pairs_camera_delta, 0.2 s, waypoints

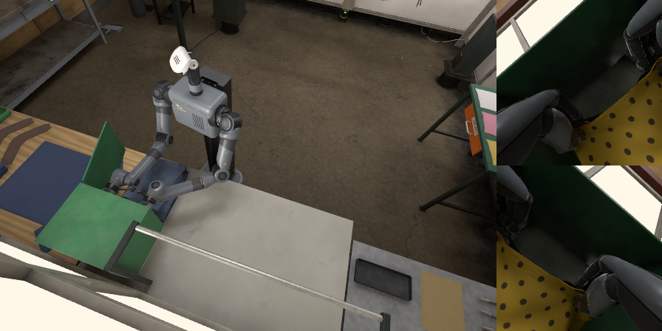R -724 246 1194, -29 96 2, -12 -2 -99, 2, tips 15 40 123, 24 58 126, 6 60 126, -13 54 121. L -558 298 1175, -31 95 2, 13 2 99, 1, tips 14 -41 122, 24 -58 125, 6 -59 126, -13 -48 119. Base. Camera 2290, 5 -51 -86

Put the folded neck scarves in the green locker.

R: position x=+3 y=-2 z=+10 rotation rx=+1.7 ry=+0.5 rz=-0.2 grip=-2 thumb thumb_x=+8 thumb_y=+37 thumb_z=-21 index index_x=-2 index_y=-27 index_z=-13 middle middle_x=+0 middle_y=-16 middle_z=-8 ring ring_x=+1 ring_y=-5 ring_z=-2 | L: position x=+3 y=-2 z=+10 rotation rx=+1.7 ry=+0.5 rz=-0.2 grip=-1 thumb thumb_x=+8 thumb_y=-35 thumb_z=-21 index index_x=-2 index_y=+24 index_z=-12 middle middle_x=+0 middle_y=+16 middle_z=-9 ring ring_x=+0 ring_y=+1 ring_z=+0 | base forward=+0 left=+0 turn_left=+0.0
